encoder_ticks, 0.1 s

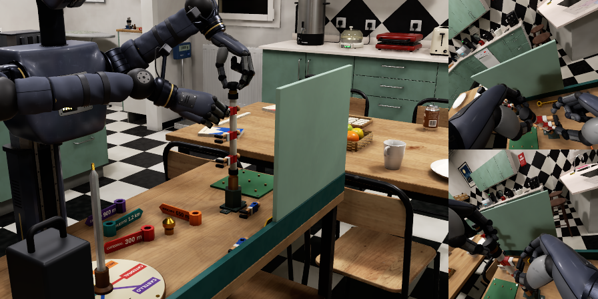R joints 97 31 -92 100 -119 31 -71, 591 79 284, -2 85 -53, 100 2 0, 16, tips 15 25 124, 15 68 125, 6 44 74, -10 40 66, -21 39 60. L joints 129 34 -107 94 87 -80 83, 592 142 349, 4 -13 -99, -93 -36 1, 23, tips 16 -28 124, 24 -66 125, 6 -65 125, -10 -40 59, -21 -40 53. Torso joints 657. Base. Camera 1373 -966 600, -56 77 -30, 81 59 0
3151,2402,996,3188,693,2403,1237,16,15,25,124,15,68,125,6,44,74,-10,40,66,-21,39,60,3511,2429,830,3118,3037,1142,2990,23,16,-28,124,24,-66,125,6,-65,125,-10,-40,59,-21,-40,53,657,0,0,2048

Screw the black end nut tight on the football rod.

3151,2403,996,3189,693,2403,1237,16,15,24,124,15,69,125,6,44,74,-10,40,66,-21,39,60,3455,2506,895,3106,3106,1261,2650,8,16,-37,122,23,-61,124,6,-60,124,-10,-41,57,-21,-41,52,657,0,0,2048
